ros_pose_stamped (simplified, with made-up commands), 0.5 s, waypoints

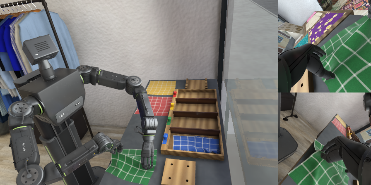R 381 -13 67, 0 0 -100, -25 97 0, 2, tips 13 39 102, 18 51 104, 3 55 105, -11 51 102, -23 52 92. L 550 29 29, 0 -1 -100, -24 97 -1, 65, tips 13 0 105, 18 -76 106, 3 -80 106, -11 -77 102, -23 -78 91. Base. Camera 969 -536 844, -50 72 -49, 86 49 -15
right_pose: {position: {x: 0.3809, y: -0.0129, z: 0.0668}, orientation: {x: 0.127, y: -0.992, z: -0.001, w: 0.001}}
right_gripper: {position: 0.0016}
right_thumb: {thumb_x: 0.0135, thumb_y: 0.0390, thumb_z: 0.1020}
right_index: {index_x: 0.0178, index_y: 0.0511, index_z: 0.1043}
right_middle: {middle_x: 0.0034, middle_y: 0.0554, middle_z: 0.1046}
right_ring: {ring_x: -0.0108, ring_y: 0.0508, ring_z: 0.1025}
right_little: {little_x: -0.0234, little_y: 0.0519, little_z: 0.0919}
left_pose: {position: {x: 0.5502, y: 0.0292, z: 0.0294}, orientation: {x: 0.123, y: -0.992, z: 0.004, w: 0.002}}
left_gripper: {position: 0.0650}
left_thumb: {thumb_x: 0.0127, thumb_y: -0.0002, thumb_z: 0.1049}
left_index: {index_x: 0.0179, index_y: -0.0759, index_z: 0.1055}
left_middle: {middle_x: 0.0035, middle_y: -0.0798, middle_z: 0.1056}
left_ring: {ring_x: -0.0108, ring_y: -0.0767, ring_z: 0.1022}
left_little: {little_x: -0.0233, little_y: -0.0780, little_z: 0.0906}
base: {forward: 0.0000, left: 0.0000, turn_left: 0.000}

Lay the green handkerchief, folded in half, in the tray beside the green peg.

right_pose: {position: {x: 0.3809, y: -0.0130, z: 0.0669}, orientation: {x: 0.127, y: -0.992, z: -0.001, w: 0.001}}
right_gripper: {position: 0.0005}
right_thumb: {thumb_x: 0.0136, thumb_y: 0.0405, thumb_z: 0.1015}
right_index: {index_x: 0.0177, index_y: 0.0496, index_z: 0.1042}
right_middle: {middle_x: 0.0033, middle_y: 0.0558, middle_z: 0.1047}
right_ring: {ring_x: -0.0108, ring_y: 0.0507, ring_z: 0.1025}
right_little: {little_x: -0.0233, little_y: 0.0524, little_z: 0.0919}
left_pose: {position: {x: 0.5440, y: 0.0275, z: 0.0259}, orientation: {x: 0.123, y: -0.992, z: 0.004, w: 0.002}}
left_gripper: {position: 0.0492}
left_thumb: {thumb_x: 0.0128, thumb_y: -0.0077, thumb_z: 0.1049}
left_index: {index_x: 0.0179, index_y: -0.0680, index_z: 0.1055}
left_middle: {middle_x: 0.0035, middle_y: -0.0697, middle_z: 0.1056}
left_ring: {ring_x: -0.0108, ring_y: -0.0677, ring_z: 0.1019}
left_little: {little_x: -0.0229, little_y: -0.0707, little_z: 0.0916}
